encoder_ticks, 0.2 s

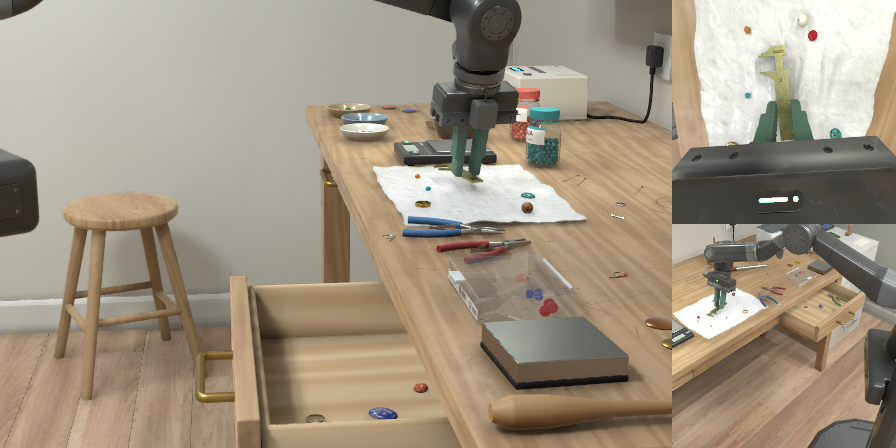R joints -75 79 26 15 73 -88, 257 726 819, -23 9 -97, 35 94 0, 16. Torso joints 488. Camera 1392 -339 1154, -78 57 -26, 59 81 0
1190,2951,2342,2216,2884,1047,16,488

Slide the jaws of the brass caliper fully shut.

1211,2874,2478,2220,2814,1088,10,488
